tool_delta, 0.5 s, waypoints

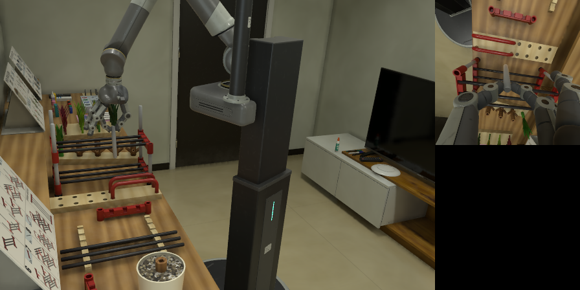R -380 550 1541, -5 100 3, -87 -3 -49, 10, tips 0 -18 175, 30 95 176, 0 15 178, -30 96 176. Base. Camera 846, 2 36 93, 100 -6 0

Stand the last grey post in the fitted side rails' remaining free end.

R488390460500497501490t500510497i500500500m500484494r500499500 B500500500
